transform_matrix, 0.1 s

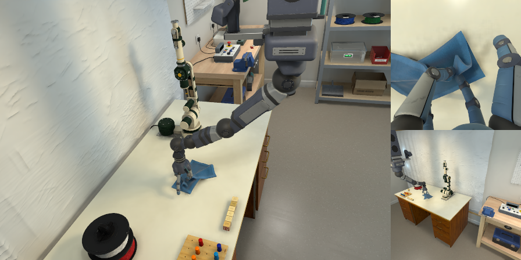R 491 59 815, 0 0 -100, 100 0 0, 3, tips 0 -12 147, 93 0 143, 0 7 147, -103 0 138. Base. Camera 4 1033 1894, 30 -76 -57, -95 -28 -12
matrix: 0.004 1.000 -0.001 0.491 1.000 -0.004 -0.002 0.059 -0.002 -0.001 -1.000 0.815; gripper: 0.003; thumb: 0.000 -0.012 0.147; index: 0.093 0.000 0.143; middle: 0.000 0.007 0.147; ring: -0.103 0.000 0.138
base: 0.000 0.000 0.000

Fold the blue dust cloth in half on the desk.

matrix: 0.056 0.998 -0.001 0.494 0.998 -0.056 -0.002 0.063 -0.002 -0.001 -1.000 0.815; gripper: 0.000; thumb: 0.000 -0.004 0.144; index: 0.094 0.000 0.143; middle: 0.000 -0.003 0.141; ring: -0.104 0.000 0.139
